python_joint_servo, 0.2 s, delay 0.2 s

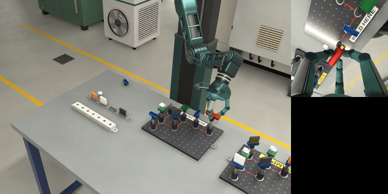R joints -65 27 91 -39 -94 -127, 351 395 973, 7 1 -100, -100 -1 -7, 24, tips 0 -26 153, 16 9 151, -15 9 152. Torso joints 762. Base. Camera 1305 788 1768, -63 -51 -59, -64 77 2
arm.servo_j([-1.132, 0.469, 1.587, -0.676, -1.636, -2.211])
arm.gripper.move(0.024)
arm.move_thumb(0.000, -0.026, 0.153)
arm.move_index(0.016, 0.009, 0.151)
arm.move_middle(-0.015, 0.009, 0.152)
torso.move(0.762)
base.move(0.000, 0.000, 0.000)

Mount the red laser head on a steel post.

arm.servo_j([-1.126, 0.454, 1.593, -0.659, -1.610, -2.214])
arm.gripper.move(0.009)
arm.move_thumb(0.000, -0.018, 0.150)
arm.move_index(0.012, 0.006, 0.149)
arm.move_middle(-0.012, 0.006, 0.150)
